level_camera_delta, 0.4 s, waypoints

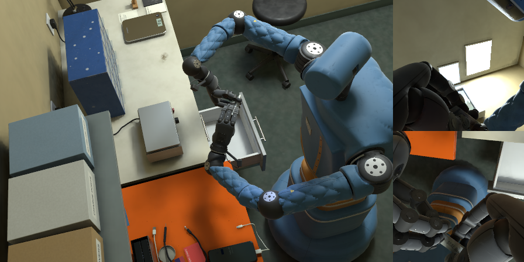R 28 1248 919, 93 15 -34, -16 99 0, 11, tips 17 30 124, 24 56 125, 6 58 124, -13 40 67. L 16 1243 880, 32 -1 95, -9 100 4, 2, tips 17 -38 123, 24 -55 124, 6 -57 124, -13 -51 121. Camera 1946, -9 84 54, 99 10 0

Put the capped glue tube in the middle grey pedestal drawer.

R500500500500500500489t501512497i500495498m500496498r500500497 L500500500500500500507t500505500i501494500m500495500r499494500
